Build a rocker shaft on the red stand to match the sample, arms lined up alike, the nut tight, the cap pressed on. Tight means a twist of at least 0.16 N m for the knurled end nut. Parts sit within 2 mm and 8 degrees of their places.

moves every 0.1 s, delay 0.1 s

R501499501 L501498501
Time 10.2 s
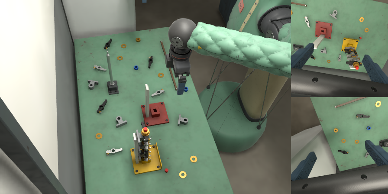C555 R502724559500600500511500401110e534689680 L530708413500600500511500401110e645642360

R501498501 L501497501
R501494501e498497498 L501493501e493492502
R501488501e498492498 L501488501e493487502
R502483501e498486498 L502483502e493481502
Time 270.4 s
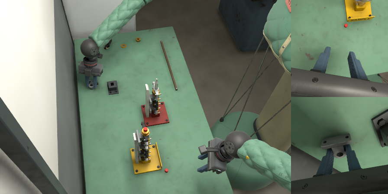C555 R435806481493594466598500478027e532707572 L553765357459591507517500599040e651654272

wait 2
R501490501
R501481501
R501472499500496500500
R505468496500491500500
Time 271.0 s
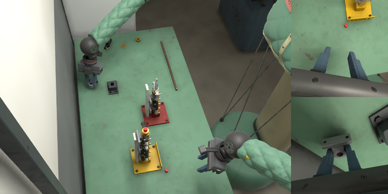C555 R435800480493594467598500480027e532704574 L553765357459591507517500599040e651654272

R514461489500483500500e494486497
R524457482500476500500e493484497
R532455476500471500500e492485494
R539458474500469499500e493487493
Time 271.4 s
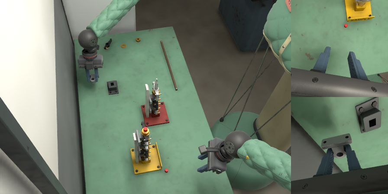C555 R441785475501594466600501505027e531698576 L553765357459591507517500599040e651654272

R543457473499468499500e491485491
R545460474500467499500
R546462476500467499500
R547463476500467499500
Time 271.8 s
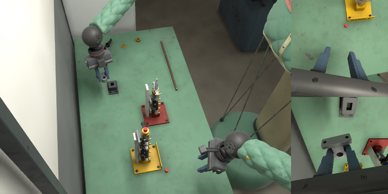C555 R458769464516594470587500549027e529691577 L553765357459591507517500599040e651654272

R549462476500467500500
R550464477500468500500e490488483
R551464478500468499500e490486482
R552465479500468499500e490488480
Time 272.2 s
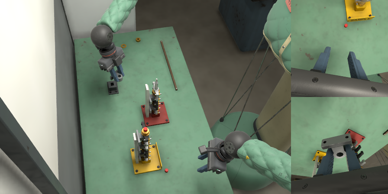C555 R480753453528594483552500586027e525684573 L553765357459591507517500599040e651654272

R552466479500469499500e490489478
R554467480500469499500e490489477
R554469481500471499500e490489476
R552472484500473499500e491490477
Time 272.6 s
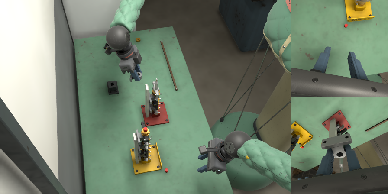C555 R499741445533594495515500599027e523680568 L553765357459591507517500599040e650654272

R543479487500477499500
R531486492500482499500
R518495496500489500500
R508498499500494500500
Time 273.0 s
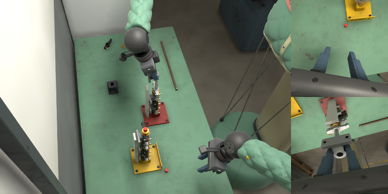C555 R515734439534594506484500599027e520676561 L553765357459591507517500599040e650654272

hold
R501499501
hold
hold
R500504501
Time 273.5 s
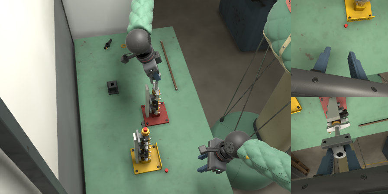C555 R516734439534594506482500598027e519676561 L553765357459591507517500599040e650654272

R499509501
R500513501
R501513501
R501514502
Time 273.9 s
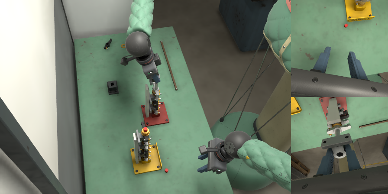C555 R515738439534594506482500598027e520678560 L553765357459591507517500599040e650654272

R500514502
R501514501e500507494
R502514501e500507494
R501513501e500507494
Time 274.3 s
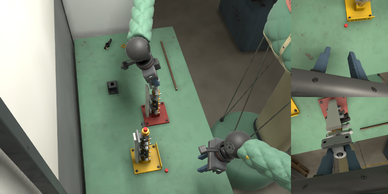C555 R515745439534594506482500598027e520682560 L553765357459591507517500599040e650654272

R501512501
R500510501
R501509501
R501506501
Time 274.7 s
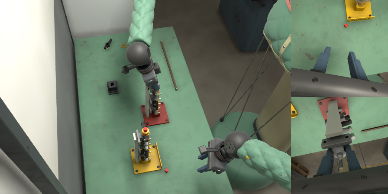C555 R515751439534594506482500598027e521684559 L553765357459591507517500599040e650654272

R501503501500500500513
R501501501
hold
hold
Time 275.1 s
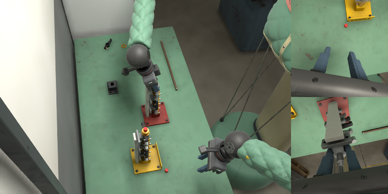C555 R515753439534594506482500598028e521685559 L553765357459591507517500599040e650654272

hold
hold
R497488501
R493478500
R488473502499502501500
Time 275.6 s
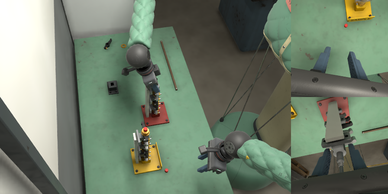C555 R514750439534594506482500598040e520683559 L553765357459591507517500599040e650654272

R485476506499504502500
R476483517499507507500e501488513
R469494528499509512540e504487523
R463505541499510517540e509490534
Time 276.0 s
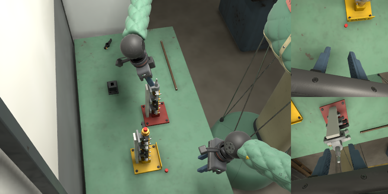C555 R506742443528596503489500599040e522677566 L553766357459591507517500599040e650654272

R462514548499511519540e514497541
R464520553499511520540e517501542
R466522554500511520536e518503539
R468524555501511520500e518504535
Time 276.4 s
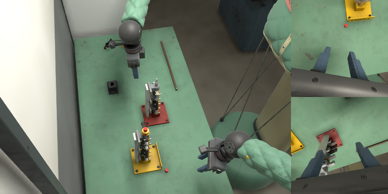C555 R490749463501600500505500600081e529676585 L553765357459591507517500599040e650654272

R471525554502511520500e518505532
R472526555503511520500
R473526555504510519500
R475527557504510518500
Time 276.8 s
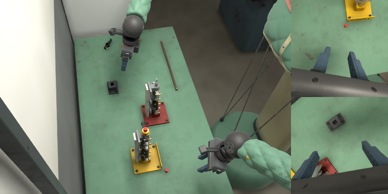C555 R479758483477597504519500598097e536677597 L553765357459591507517500599040e651654272

R475527557505510518500
R475528558505509518500
R477528556506508517500e513511513
R477528559506508516500e512511511
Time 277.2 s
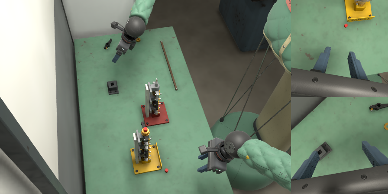C555 R469770506455588515532500595097e544682607 L553765357459591507517500599040e651654272

R477528558506508515500e511512509
R478529559506507514500
R479530559505505512500
R480530559504503508500
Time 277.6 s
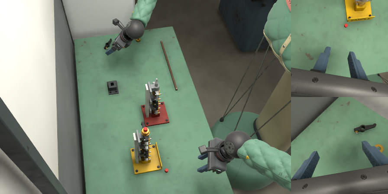C555 R459782530440575528543500591097e550686613 L553765357459591507517500599040e650654272

R481529557502501504500
R484526549e506507504
R487523541500500501500e502504501
R493515524e500506498
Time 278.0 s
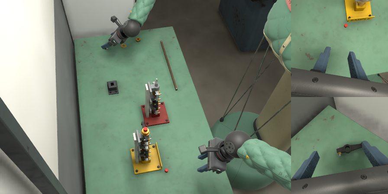C555 R451794553436570532545500589097e556689618 L553765357459591507517500599040e650654272

R497508512e498505496
hold
hold
hold
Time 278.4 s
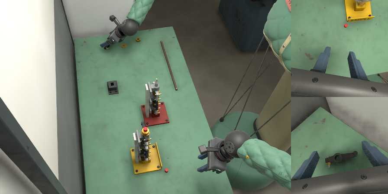C555 R449799560436569532545500589097e557690619 L553765357459591507517500599040e650654272

R501499500
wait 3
R501499499
hold
hold
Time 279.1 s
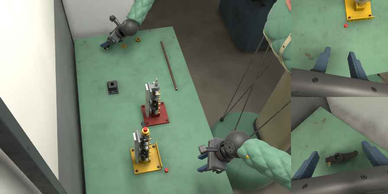C555 R449799559436569532545500589097e557690618 L553765357459591507517500599040e650654272

hold
R501502501
R501505501
R501507500
R501508500500501500500
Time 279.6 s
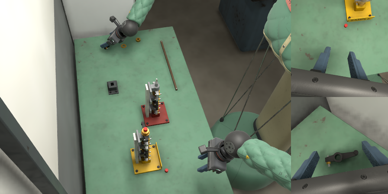C555 R449801559436569532545500589097e557691618 L553765357459591507517500599040e650654272

R501508500
R501508501
R501506500
R502504500
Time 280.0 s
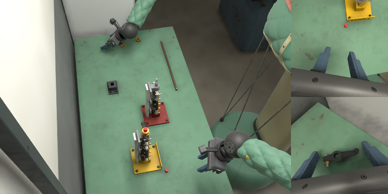C555 R449804559436569533546500589097e556692617 L553765357459591507517500599040e650654272

R501501500
hold
hold
R501498500500500500476
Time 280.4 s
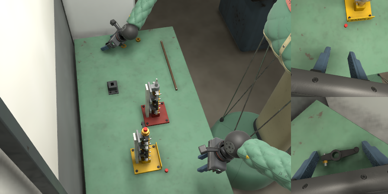C555 R449806559436569533546500589097e556693616 L553765357459591507517500599040e650654272

hold
hold
hold
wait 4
R501490501
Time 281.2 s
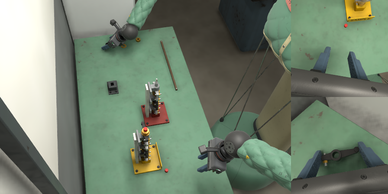C555 R449806559436570533546500589081e556693616 L553765357459591507517500599040e650654272

R501482500
R501475498
R503473493500499500500
R507465481500498500500
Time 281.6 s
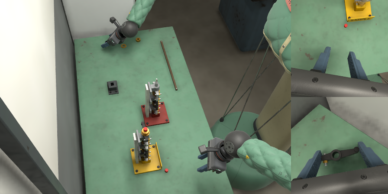C555 R449800559436570533545500589081e557691618 L553765357459591507517500599040e650654272

R510459467500496500500e493487498
R514457458500494500500e490485495
R516457454500493500500
R517459453500493500500
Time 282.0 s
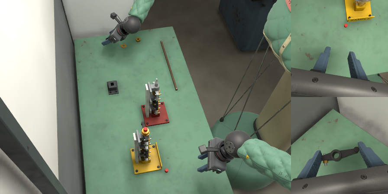C555 R454783545434570528539500592081e556683619 L553765357459591507517500599040e650654272

R519461451500493500500
R520463451500493500500
R521464451500493500500
R522465450500493500500e483494483
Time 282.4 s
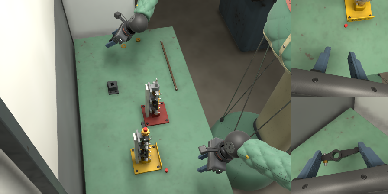C555 R461767524432570521530500596081e552680616 L553765357459591507517500599040e650654272

R523466450500492500500e482494481
R525469450500492500500e481494479
R526469450500492500500e480494477
R528470449500492500500
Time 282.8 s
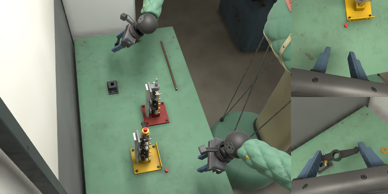C555 R471754503430570514519500598081e545677609 L553765357459591507517500599040e650654272

R528472450500492500500
R529474450500492500500
R531475449499491500500
R532477450499492500500e478497466
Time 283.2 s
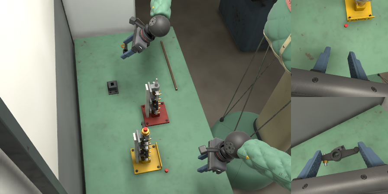C555 R482743481428570505507499600081e537676599 L553765357459591507517500599040e650654272

R534479451500492500500e477496462
R536481449500491500500
R537485451500492500500
R539488452500492500500
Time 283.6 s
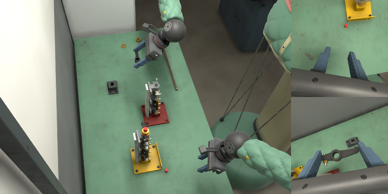C555 R494736463428570498497500600081e530675588 L553766357459591507517500599040e650654272

R538493456500492500500
R532498466499493500500
R523502478499495500500
R512503490500497500500
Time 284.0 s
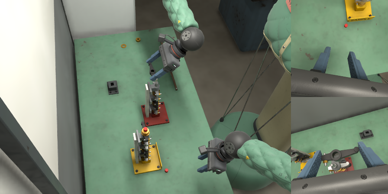C555 R509733444429570490486500599081e523677572 L553766357459591507517500599040e650654272

R506503496500498500500
hold
hold
hold
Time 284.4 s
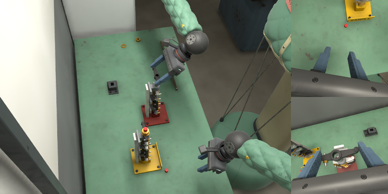C555 R512735440429570487482500598081e522679569 L553765357459591507517500599040e650654272

hold
hold
R501498503
hold
hold
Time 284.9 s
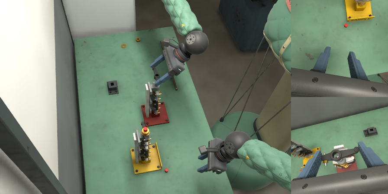C555 R512734441429570487482500598081e523679569 L553765357459591507517500599040e650654272

hold
R501504501
R502509501500501501500
R502513501
R501513501
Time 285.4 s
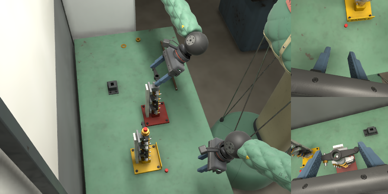C555 R512737441429569488483500599081e523681568 L553765357459591507517500599040e650654272

R501514501e500505496
R501514502e501507497
R501513501e501508498
R501511501e501508498
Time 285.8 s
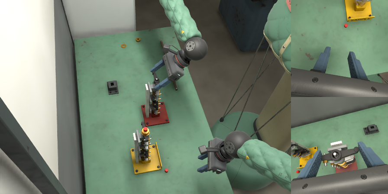C555 R512744441429569488483500599081e523684568 L553765357459591507517500599040e650654272

R501507501e500504497
R501504501500500500513
hold
hold
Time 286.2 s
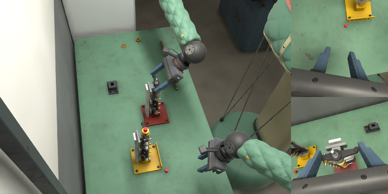C555 R512747441429569488483500599081e524685568 L553765357459591507517500599040e650654272

hold
R501499502
hold
hold
hold
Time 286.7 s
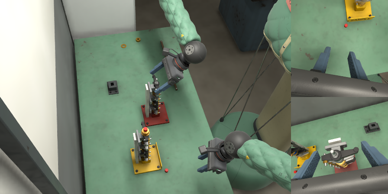C555 R512747441429569488483500599094e524685568 L553765357459591507517500599040e650654272

R509491502
R516485504
R518484507
R517490511500501500500
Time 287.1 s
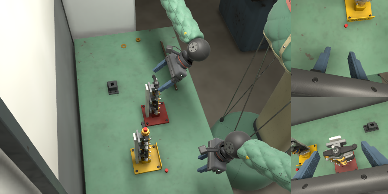C555 R517743442429569488483500599094e523684568 L553765357459591507517500599040e650654272

R515500523500502500500
R512511537500503500460
R507521549500504500460
R501528554500504500460
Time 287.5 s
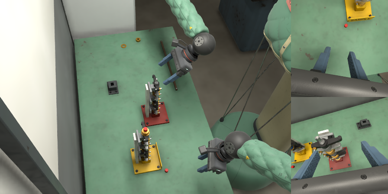C555 R521745453429569490486500599088e526685575 L553765357459591507517500599040e650654272

R495531555500504500471
R490531556500504500500e528502549
R486530555500504500500e528498546
R483529554500504500500e528496542
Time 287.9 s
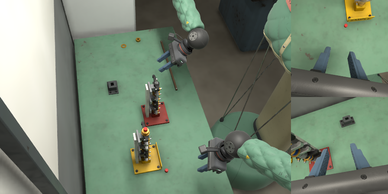C555 R519758475428569494492500600048e538687596 L553765357459591507517500599040e650654272

R481529554500504500500
R479528553500503500500
R477528553500503500500
R474527554500504500500e525494528
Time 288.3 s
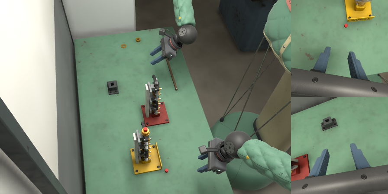C555 R510771497428569498497500600048e551686613 L553765357459591507517500599040e650654272

R473527553500504500500e521493523
R472525551500503500500
R471525550500503500500
R468524551500503500500
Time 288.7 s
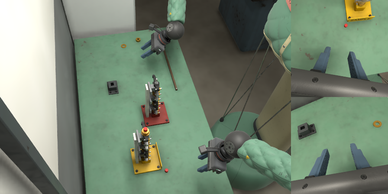C555 R497784522428569502503499600048e563683627 L553765357459591507517500599040e650654272

R467523550499503500500
R466522550499503500500e507497506
R466523549500503500500e503498503
R466521545e500500500
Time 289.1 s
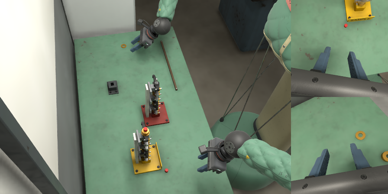C555 R483794542428570505507500600048e568681631 L553765357459591507517500599040e650654272

R470520539500501500500
R477515530
R487510517
R495505508
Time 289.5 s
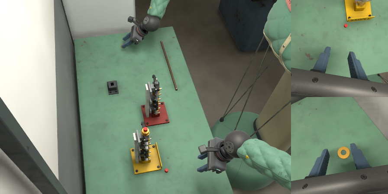C555 R472802556428570505508500600048e569682631 L553765357459591507517500599040e650654272

R500501501
hold
hold
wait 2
R500498499
